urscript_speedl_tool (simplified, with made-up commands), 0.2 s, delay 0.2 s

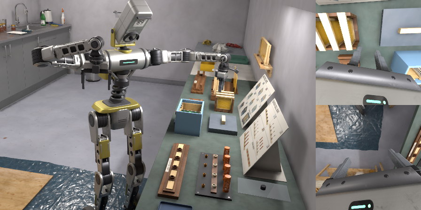R -264 482 1549, 0 100 0, 100 0 8, 110. L 458 630 2139, 0 100 -1, -42 -1 -91, 39. Base. Camera 810, 2 34 94, 100 -6 0

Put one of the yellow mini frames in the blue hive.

right: speedl(in_tool([0.000, 0.000, 0.000, 0.00, 0.00, 0.00]), a=5)
right: rq_move(0)
left: speedl(in_tool([0.044, -0.122, 0.043, 0.01, 0.00, -0.47]), a=5)
left: rq_move(158)
set_base([0.000, 0.000, 0.00])
